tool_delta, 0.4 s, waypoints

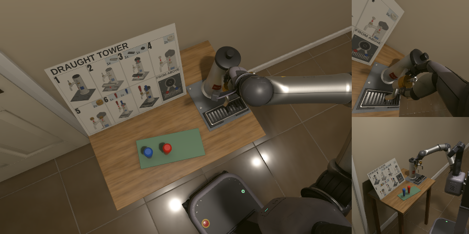R 209 640 314, 0 100 0, 6 0 100, 31, tips 11 18 105, 21 60 106, 6 61 105, -8 34 50. Base. Camera 1668, 6 95 31, 100 -7 0

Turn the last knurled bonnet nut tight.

R499500500500500384509t501495500i500506500m500504500r500499505 B500500500
